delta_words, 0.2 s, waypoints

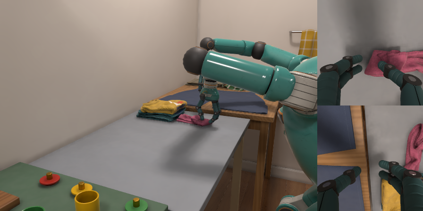R 241 297 1410, -1 100 1, -46 0 -89, 34, tips 0 -27 145, 12 25 147, -12 25 147. L 221 386 1203, -5 100 3, -78 -6 62, 30, tips 0 24 145, 12 -23 147, -12 -23 147. Base. Camera 425, 0 26 97, 100 1 0

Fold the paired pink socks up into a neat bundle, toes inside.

R right 0 close 1t500500500i500500500m500500500 L right 1 down 9 cw 1 close 1t500500500i500500500m500500499
